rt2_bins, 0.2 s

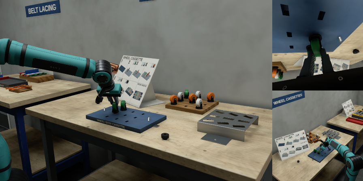R 578 24 81, 42 45 -79, -73 68 0, 17. Camera 89 -1094 420, 47 85 -23, 87 -49 -4

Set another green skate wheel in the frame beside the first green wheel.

0 128 127 124 128 128 128 254
